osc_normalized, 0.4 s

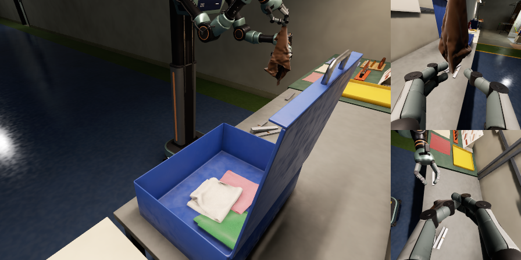R 629 -76 1312, 35 66 -67, 89 0 46, 0, tips 0 0 145, 12 0 146, -12 7 146. L 592 73 1110, 31 -92 -25, -95 -32 0, 29, tips 0 24 145, 12 -23 147, -12 -23 146. Base. Camera 1109 -1222 1458, -56 63 -54, 74 67 0

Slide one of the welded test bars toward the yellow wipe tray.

[-0.026, -0.013, 0.168, 0.043, -0.068, 0.029, 1.00, 0.000, 0.000, 0.000, 0.000, 0.000, 0.000, 0.000, 0.000, 0.000, 0.034, -0.068, -0.015, -0.094, -0.033, 0.032, 0.52, 0.000, 0.000, 0.000, 0.000, 0.000, 0.000, 0.000, 0.000, 0.000, 0.000, 0.000, 0.000]
